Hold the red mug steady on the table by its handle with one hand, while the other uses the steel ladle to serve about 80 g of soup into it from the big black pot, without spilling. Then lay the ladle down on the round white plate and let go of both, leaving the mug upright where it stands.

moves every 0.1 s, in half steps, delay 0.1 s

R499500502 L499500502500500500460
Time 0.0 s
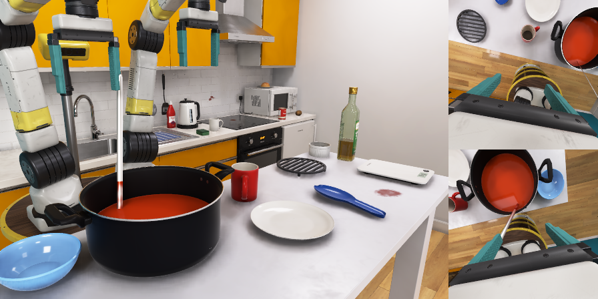C516 R424520433500600500429500429110e355483477 L481507499500600500429500429110e429484554

R496500500498498499500 L501504498500502500460
R489504498497494498500 L505510491501506498460
R478508494494490494500 L511524481503512499500
R470512489491484492460 L520538468503518499500
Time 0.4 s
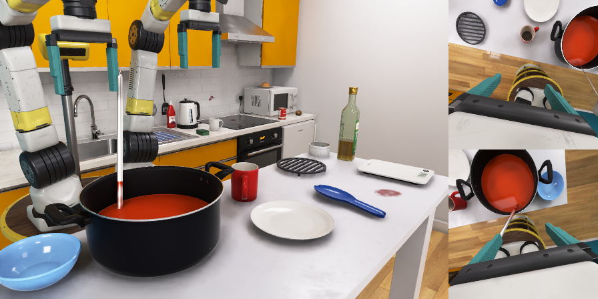C516 R422521432502600498432500426110e352484479 L482510497500600501426501433099e430484553

R465516488487478490460 L528552458504524498460
R467518492486474489471 L535560451505530496477
R476518497484472488500 L537564447505532496500
R488518504482470487500 L538566446505532499500
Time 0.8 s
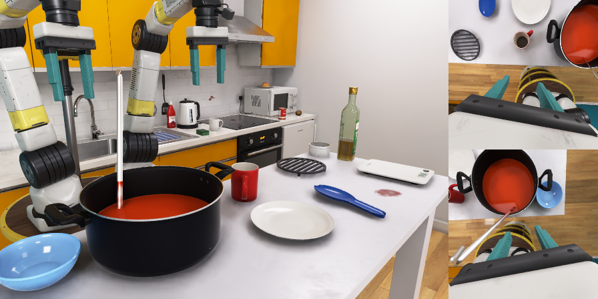C516 R417525429510599490445497416059e344484486 L489521488502600504415504448070e433484549

R498516511482470487500 L538566446505530499500
R505514515484472488500 L537568447504528498500
R508514517484472488500 L536568449503528499500
R509516520484472488500 L534570453503526502500
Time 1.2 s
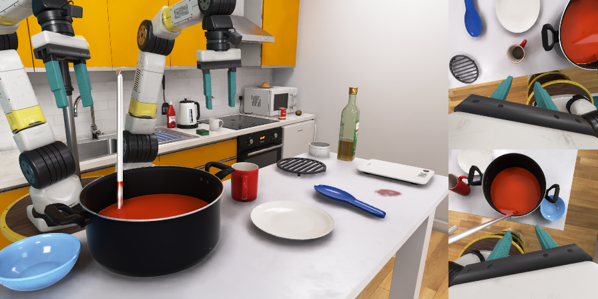C516 R417529432524595480467489406059e331488494 L499538474504600508404506471055e443486537

R509516520484472488500 L534572453502524504500
R509514520485472486500 L532572451502522504500
R510514518485470486500 L531572453504522505500
R509514520484470488500 L531572453504522505500
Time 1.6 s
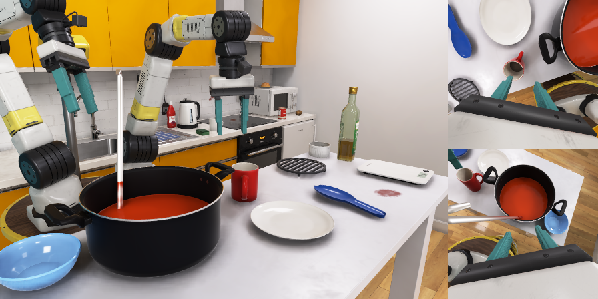C516 R420533436538589476487480403059e321492498 L506555463501599511401503489055e452490525

R509514520482472487500 L531568456503520502500
R508514521483472485500 L527560463502518501500
R508514521485472486500 L519544472501514503500
R509514520484470488500 L511528481502510501500
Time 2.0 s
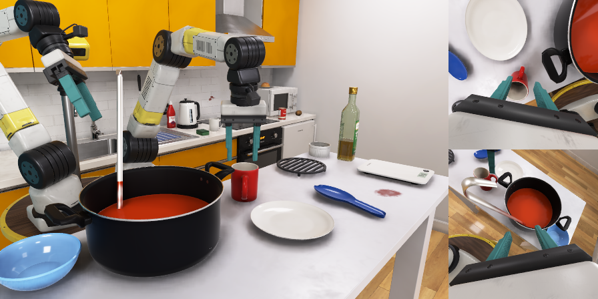C516 R422536440553581475506468405059e311498499 L512568454500599514400500503055e459496516

R507512519486472489500 L505514491
R506510518487476490500 L501504498
R505508515491482492500
R503506511494488494500
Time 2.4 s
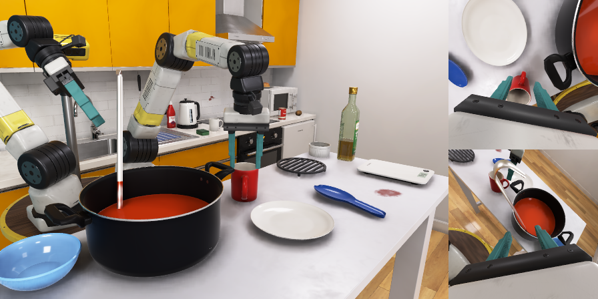C516 R424539443563575478520458411059e303503496 L513570453501599514400500505055e460497514

R500502507
R500500504498498499500
hold
hold
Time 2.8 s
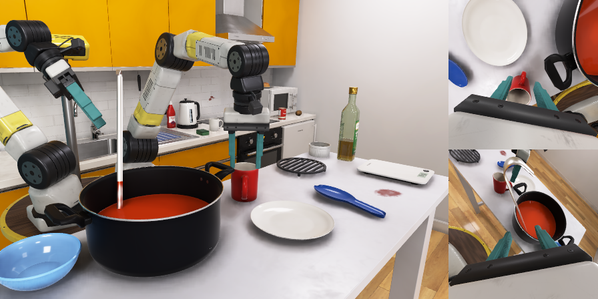C516 R424539444564574479522456413059e302504496 L513570453501599514400500505055e460497514

hold
hold
R498498503 L498498503
R497498505
L498498503
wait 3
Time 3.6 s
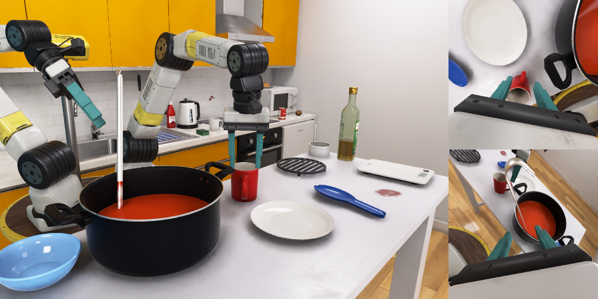C516 R424539444564574479522456413059e302504496 L513570453501599514400500505055e460497514

Le515506509
Le529508518
Le531510519
Le532512517
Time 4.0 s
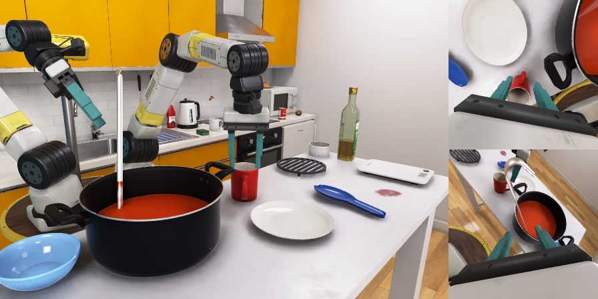C516 R424539444564574479522456413059e302504496 L513570453501599514400500505055e465498518

Le534514518
L499500502499500502500e535516516
Le536518517
Le537520516
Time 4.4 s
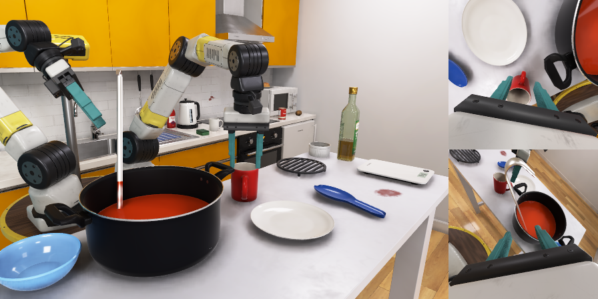C516 R424539444564574479522456413059e302504496 L513570453500599514400500505055e470500521

Le540524515
Le540526515
Le541530513
Le542534512
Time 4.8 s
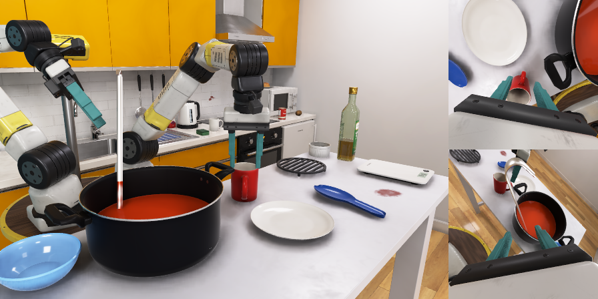C516 R424539444564574479522456413059e302504496 L513570453501599514400500505055e480506526

L497500501e544538508
Le545542506
Le545544504
Le544548501
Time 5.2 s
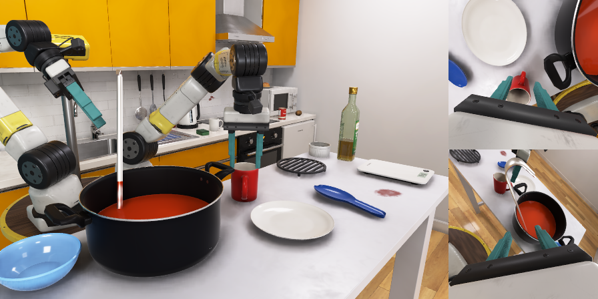C516 R424539444564574479522456413059e302504496 L513570453500599514400500505055e490515528

Le544552496
Le542554493
Le529542492
hold
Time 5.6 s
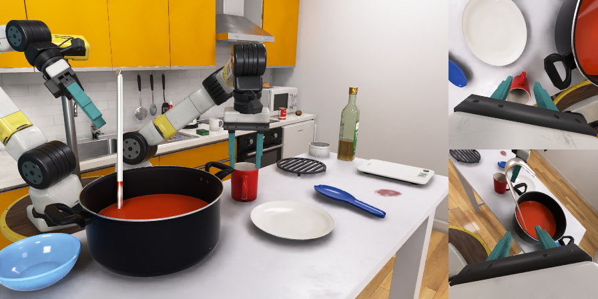C516 R424539444564574479522456413059e302504496 L513570453500599513400500505055e498525528

hold
hold
R504502500500500500476 L498504503500500500487
R511504502 L498512503e498494503
R521510501500502500500 L500524504e493488508
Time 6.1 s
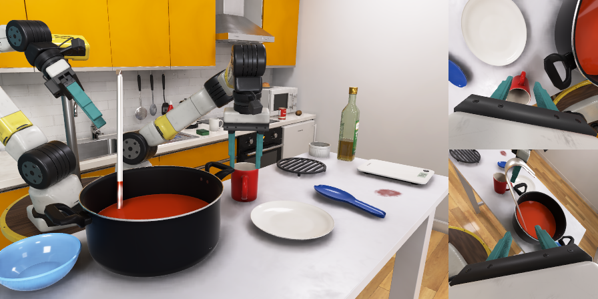C516 R425540444564574479522456413059e302504496 L513570453500599514400500505055e498525528

R528514500498502499500 L500532504e492488509
R536518498498502499500 L501542505e495492511
R540520499 L499548506
R538520500498502499500 L499546506
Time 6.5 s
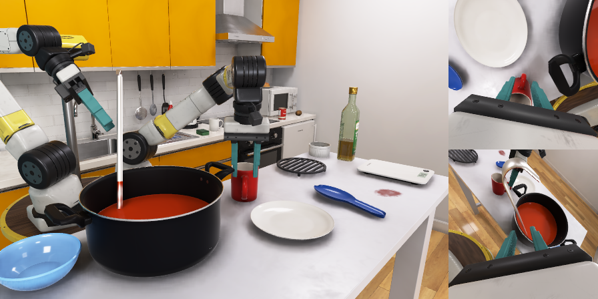C516 R432543443564573478520456413035e309499494 L513579454500599514400500504042e497523531

R531516500 L500538504
R521510501 L500526504
R513504501 L498516503
hold
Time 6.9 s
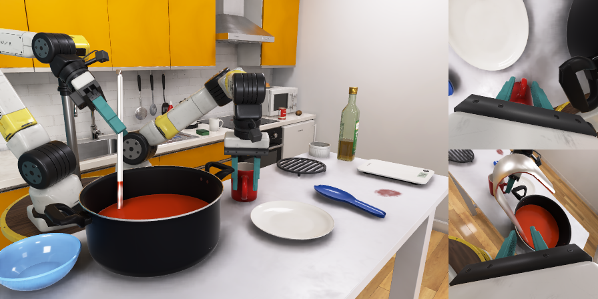C516 R439547443564573477520455413035e314496493 L514587455500599514400500504042e498525532

hold
R497500501500500500464 L499498502500500500460
R499500502 L499498502500500500460
L497498501500500500460
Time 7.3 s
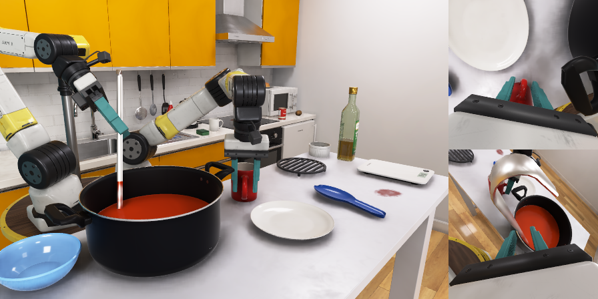C516 R439547443564573477520455413035e314496493 L514588455500599514400500504042e498525532

L497498501
L499498502500500500475
hold
hold
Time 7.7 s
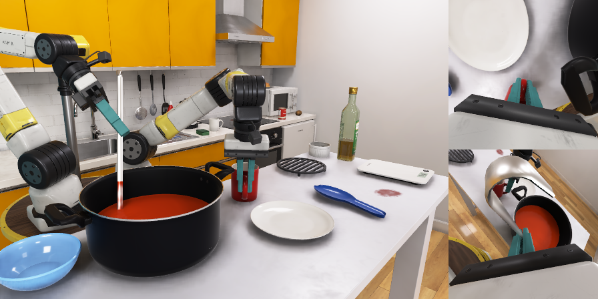C516 R439547443564573477520455413002e314496493 L514588455500599514400499504014e498525532

hold
hold
hold
R504494500502500501500
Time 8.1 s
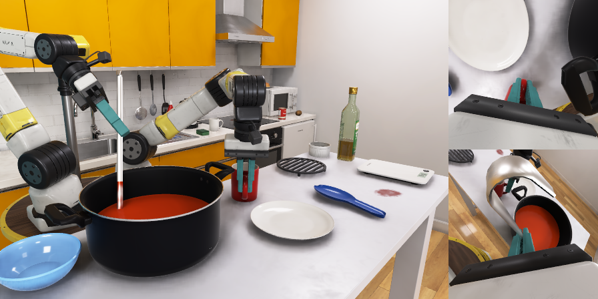C516 R439547443564573477520455413002e314496493 L514588455500599514400499504014e498525532

R515488495504500505500
R531480488509498508500
R543474484513496513500
R555470479516496517500
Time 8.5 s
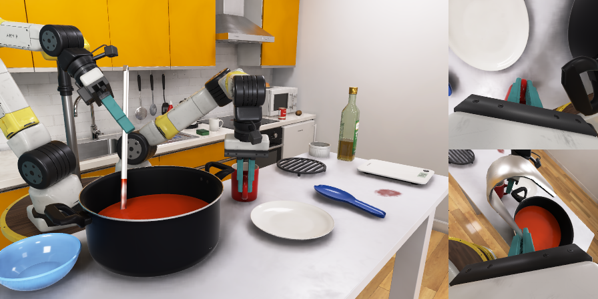C516 R446543441558580484524464410002e325490486 L514588455500599514400500504014e498525532

R563470477516496517500
R566470479514494516500
R564472483512494514500
R557472488511494513500
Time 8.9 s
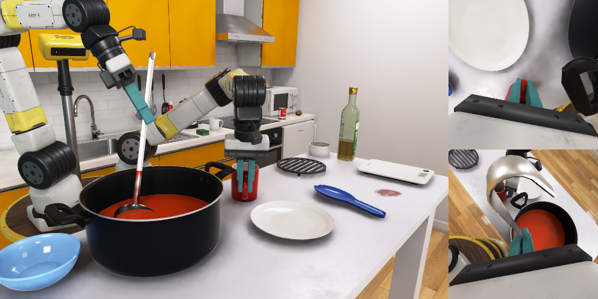C516 R460537436545589497531481407002e350484477 L514588455500599514400500504014e498525532

R547470491508494510500
R531466495504494505500
R515464498501494503500
R503462499499496502500
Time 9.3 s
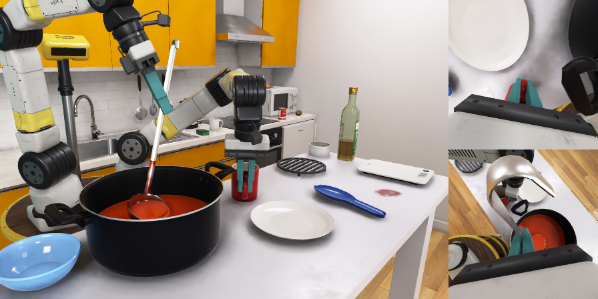C516 R468530435539592503536488408002e364484472 L514588455500599514400499504014e498525532

R496462502500496500500
R493464503498494499500
R495470501498494499500
R495478501498496499500
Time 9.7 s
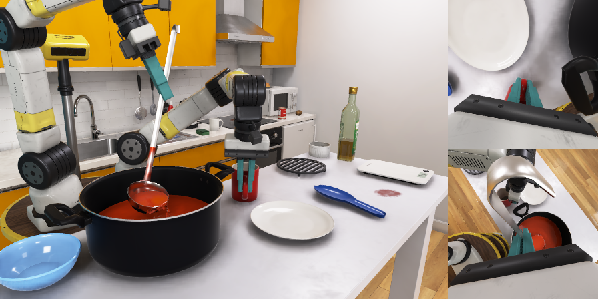C516 R467523435539592505540488409002e365484472 L514588455500599514400500504014e498525532

R495486501498496499500
R493488503498496499500
R492490502498496499500
R488488504497494498500
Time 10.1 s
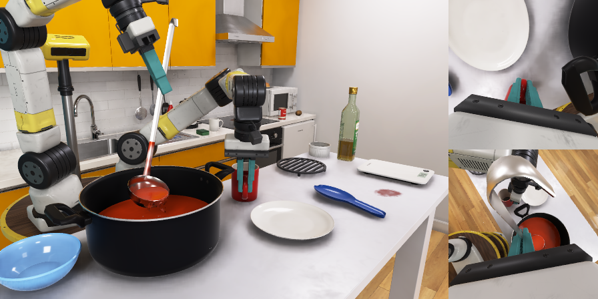C516 R466520435540592506543487410002e365484472 L514588455500599514400500504014e498525532

R481484507496494495500
R474478512493496489500
R466474514492496483500
R459474517491496480500
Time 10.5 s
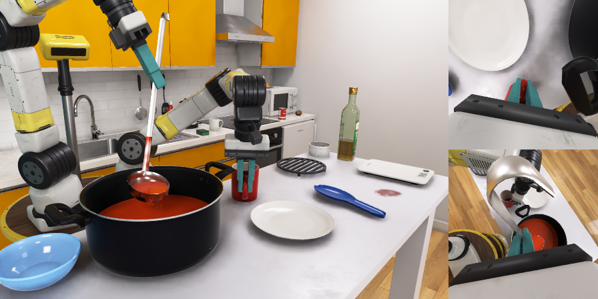C516 R463517437546589504545481413002e359484474 L514588455500599514400499504014e498525532

R457476516489496479500
R456476518489496479500
R457478516491494480500
R461480514491496480500
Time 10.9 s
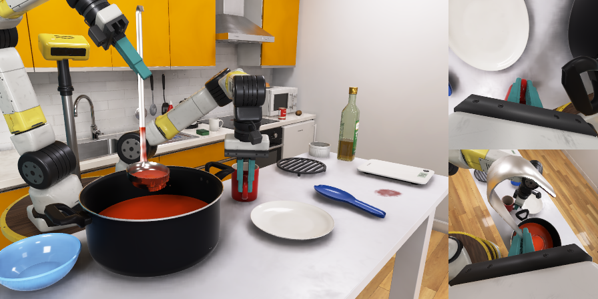C516 R453512441561579499543466417002e337486481 L514588455500599514400500504014e498525532

R468484511490496485500
R476490509495498490500
R487494506497498493500
R492496505
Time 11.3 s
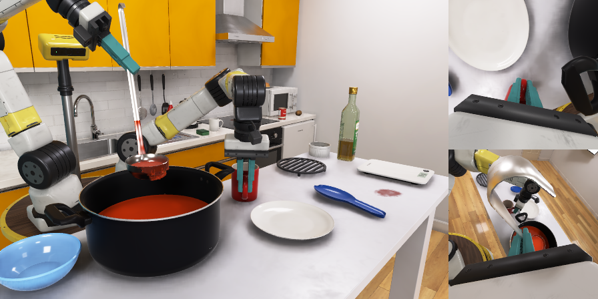C516 R448510442568573498541459419002e329489483 L514588455500599514400500504014e498525532

hold
R497498501498500499500
hold
hold
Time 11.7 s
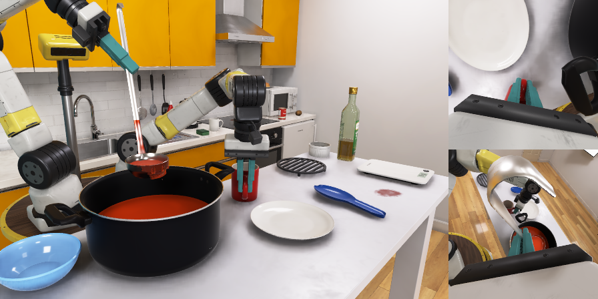C516 R448509442569573498542458419002e328489484 L514588455500599514400500504014e498525532

hold
hold
hold
hold
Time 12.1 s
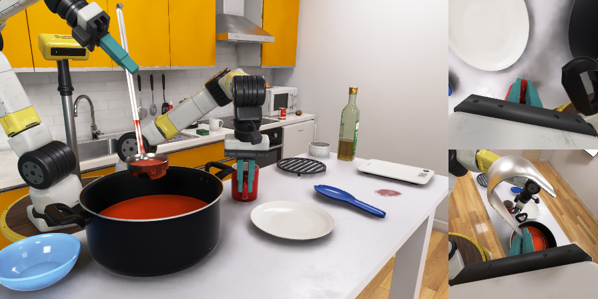C516 R448509442569573498542458419002e328489484 L514588455500599514400500504014e498525532

hold
hold
hold
hold
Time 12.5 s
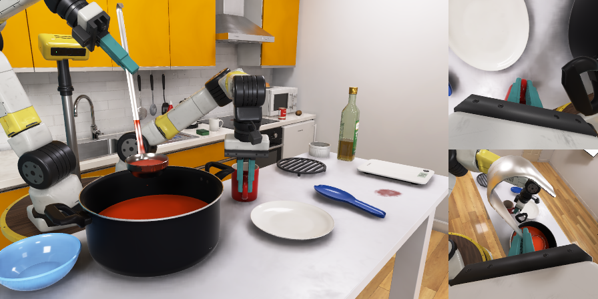C516 R448509442568573498542458419002e328489484 L514588455500599514400500504014e498525532

hold
hold
hold
R501496510497498498500
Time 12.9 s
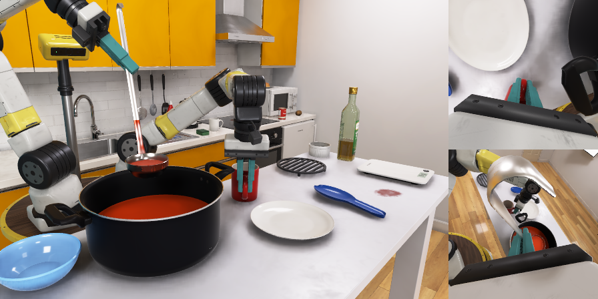C516 R448509442568573498542458419002e328489484 L514588455500599514400500504014e498525532

R506494518497496498500
R512492531498490499500
R519490542500484500500
R524490552500482500500
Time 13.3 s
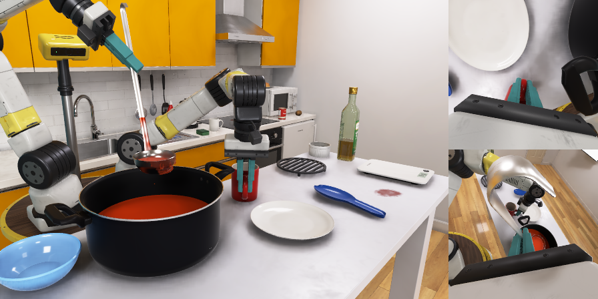C516 R451508449569573503548458423002e329489483 L514588455500599514400500504014e498525532

R526490561498480499500
R523492566499478497500
R518494567499478497500
R515496568498478499500
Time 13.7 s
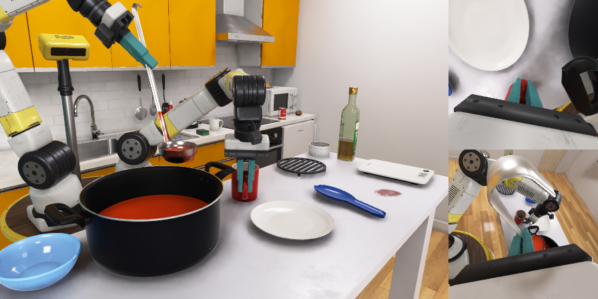C516 R456507463568572514559458431002e332488481 L514588455500599514400500504014e498525532

R512496568498480499500
R512498568498478499500
R515498568498478499500
R516498566498478499500
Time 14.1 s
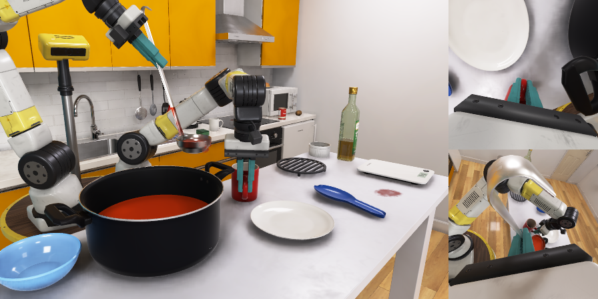C516 R459507476565573523569458441002e334487479 L514588455500599514400500504014e498525532

R516498561500480500500
R520502552501482498500
R526506539501484498500
R531512526503486499500
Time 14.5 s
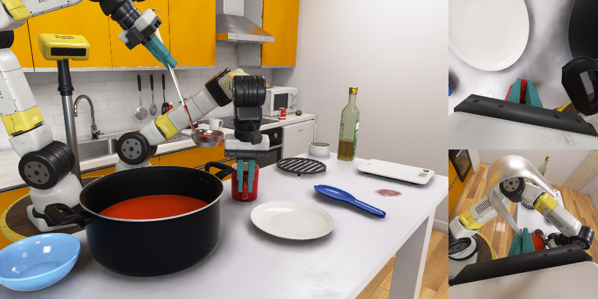C516 R465508489560572534578458452002e341486478 L514588455500599514400500504014e498525532

R536516515504488500500
R538518507505488499500
R539518505505490499500
R539520505503490499500
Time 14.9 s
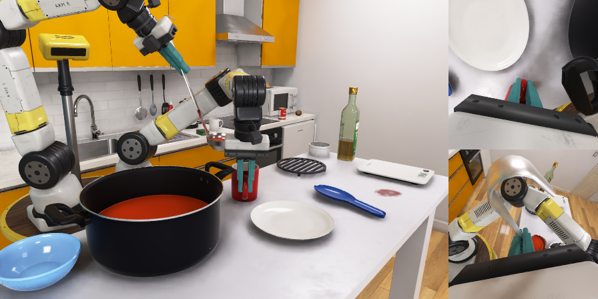C516 R474512491556571543582461458002e351484476 L514588455500599514400500504014e498525532

R540520503504490500500
R538516500507494500500
R535512496510496499500
R530504490514502499500
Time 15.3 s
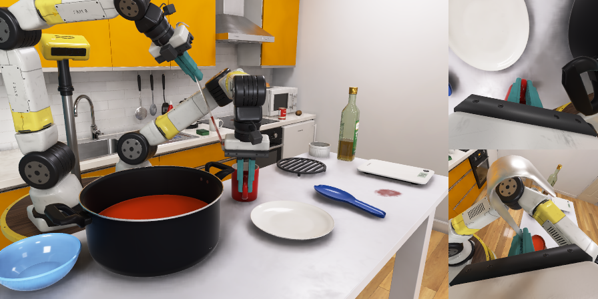C516 R483516491552568551585464461002e362483475 L514588455500599514400500504014e498525532

R527498483520508503500
R519492476522512502500
R513490471525514501500
R510492468525516501500
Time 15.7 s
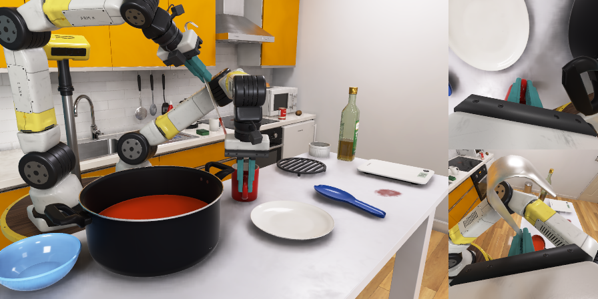C516 R488515486555560558582474449002e367484474 L514588455500599514400500504014e498525532

R508494467525516501500
R504496467524516498500
R502498466524516498500
R499498467526514499500
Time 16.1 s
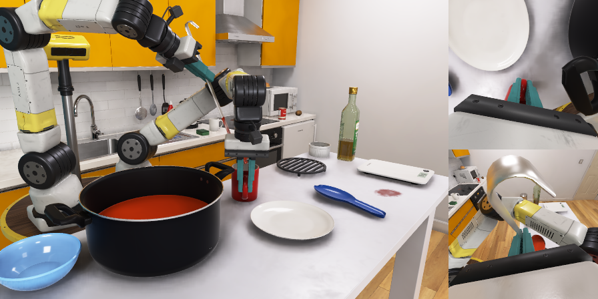C516 R490515479562548562575486436002e367484472 L514588455500599514400500504014e498525532

R497502466526514499500
R496506465524516498500
R493506465525516497500
R490508466525514497500
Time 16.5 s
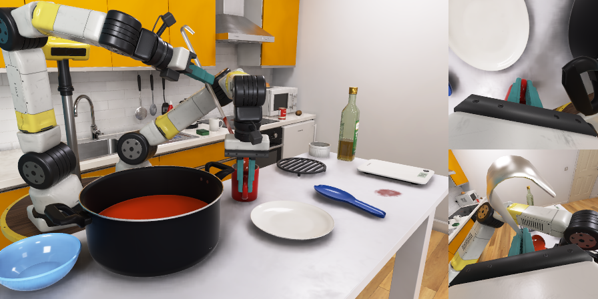C516 R490516471569534563568500426002e366484471 L514588455500599514400500504014e498525532

R487512467525514497500
R486514468525514497500
R485516467525514494500
R484518469525514494500
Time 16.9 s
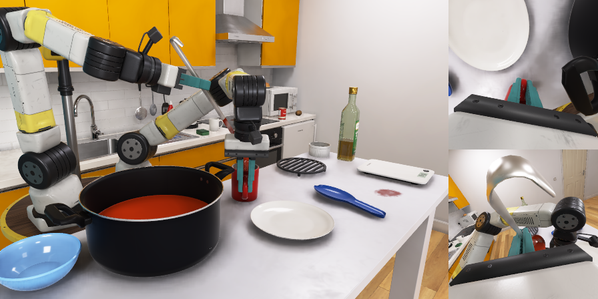C516 R488520463577520561560513421002e364484470 L514588455500599514400500504014e498525532

R480520471525516494500
R477522472526516492500
R474526473529514492500
R472530476530514490500
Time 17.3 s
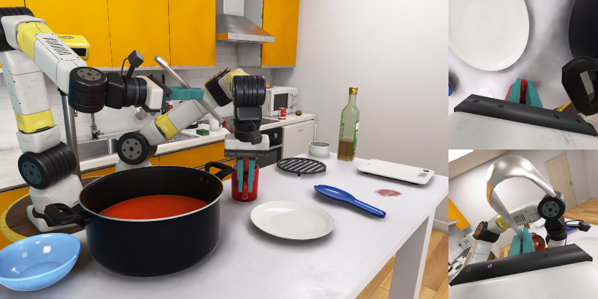C516 R483525457584503554551527418002e363484469 L514588455500599514400500504014e498525532

R470532477528516489500
R467536478528518489500
R468536483527516486500
R472534488524514487500
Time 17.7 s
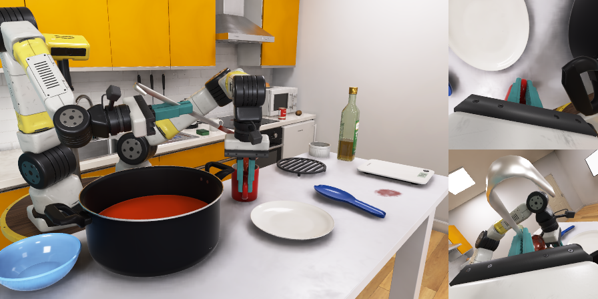C516 R477533452590484540543540419002e365485467 L514588455500599514400500504014e498525532

R475530492521512489500 L497498501500500500500
R480520495514508492500
R487512499510504495500
R493504500
